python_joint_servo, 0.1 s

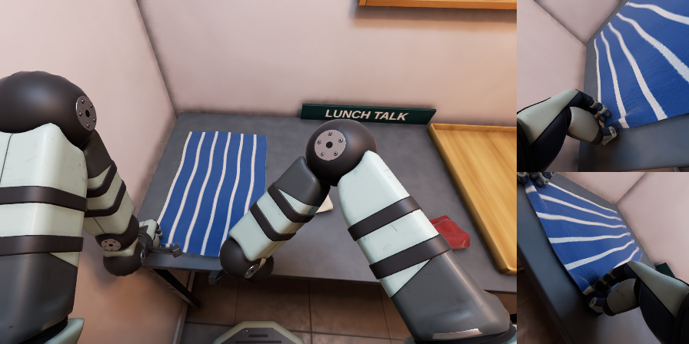R joints 104 -16 53 118 67 38 34, 358 38 13, 0 1 -100, 98 19 0, 18, tips 13 22 105, 17 54 105, 3 53 105, -11 46 102. L joints 119 4 -6 136 7 54 17, 376 271 13, 1 -1 -100, -95 -31 -1, 17, tips 13 -21 105, 17 -51 106, 4 -51 105, -11 -43 102. Torso joints 774. Base. Head 0 53. Camera 124 0 652, 61 0 -79, 0 -100 0
right.servo_j([1.809, -0.273, 0.927, 2.061, 1.172, 0.670, 0.596])
right.gripper.move(0.018)
right.move_thumb(0.013, 0.022, 0.105)
right.move_index(0.017, 0.054, 0.105)
right.move_middle(0.003, 0.053, 0.105)
right.move_ring(-0.011, 0.046, 0.102)
left.servo_j([2.074, 0.073, -0.100, 2.382, 0.123, 0.951, 0.299])
left.gripper.move(0.017)
left.move_thumb(0.013, -0.021, 0.105)
left.move_index(0.017, -0.051, 0.106)
left.move_middle(0.004, -0.051, 0.105)
left.move_ring(-0.011, -0.043, 0.102)
torso.move(0.774)
base.move(0.000, 0.000, 0.000)
head.move(-0.001, 0.918)

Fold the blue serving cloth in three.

right.servo_j([1.801, -0.271, 0.920, 2.051, 1.162, 0.666, 0.582])
right.gripper.move(0.007)
right.move_thumb(0.013, 0.030, 0.104)
right.move_index(0.018, 0.049, 0.105)
right.move_middle(0.003, 0.048, 0.105)
right.move_ring(-0.011, 0.040, 0.102)
left.servo_j([2.065, 0.074, -0.099, 2.371, 0.121, 0.939, 0.297])
left.gripper.move(0.006)
left.move_thumb(0.013, -0.027, 0.105)
left.move_index(0.018, -0.045, 0.106)
left.move_middle(0.004, -0.046, 0.105)
left.move_ring(-0.011, -0.038, 0.102)
